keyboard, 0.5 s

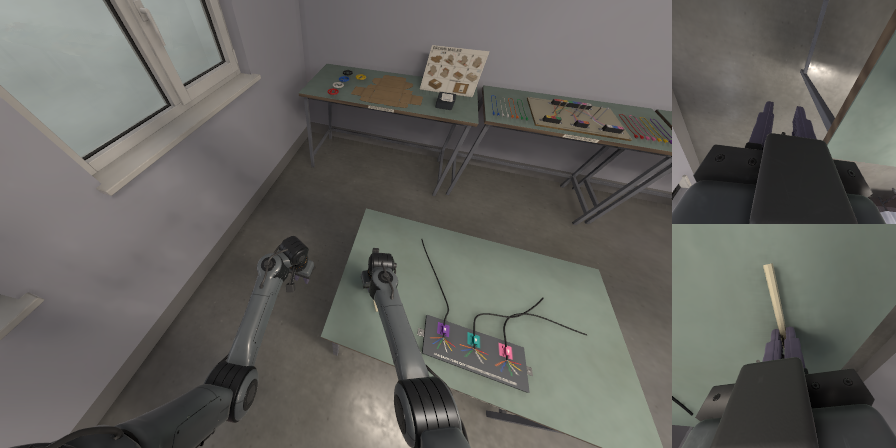R 139 847 308, -1 100 0, -99 -1 -14, 8. L -126 800 330, 0 100 0, 95 0 -32, 30. Base. Camera 867, 0 81 59, 100 0 0

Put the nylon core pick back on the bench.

R> a1 f6 x8
